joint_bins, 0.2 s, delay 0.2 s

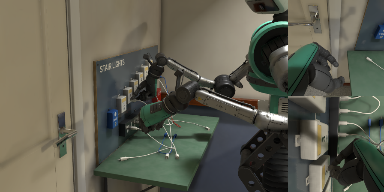R joints 40 10 -24 88 17 -95 150, 611 -109 1015, 65 52 -56, -17 -61 -77, 0, tips 12 36 124, 16 57 126, 6 45 63, -10 43 56, -22 42 51. L joints -30 51 30 128 67 -54 41, 404 313 1031, 16 -57 -81, -96 -28 0, 14, tips 15 -26 124, 15 -67 126, 7 -43 74, -10 -40 66, -21 -39 60. Torso joints 355. Base. Camera 103 1349 1389, 29 -93 -23, -95 -30 1

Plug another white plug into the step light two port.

128 128 128 128 128 128 128 0 127 125 130 128 131 131 128 128 128 128 128 128 128 128 128 128 128 128 128 128 128 128 37 128 128 128 128 128 128 128 128 128 128 128 128 128 128 128 128 128 128 128
